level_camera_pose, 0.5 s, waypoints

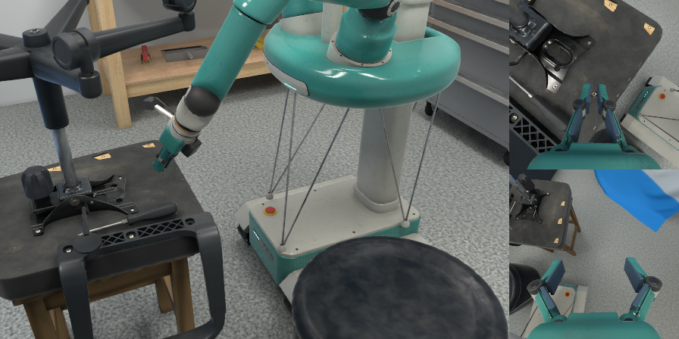R -280 377 1518, -55 75 -36, -56 -1 83, 96. L -221 624 1020, -49 82 30, 53 0 85, 11. Camera 1284, -1 53 85, 100 1 0
R430594630445575464444499583096 L445656505451582530553500585011

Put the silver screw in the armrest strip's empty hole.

R430594629 L458656479445582515527500596000
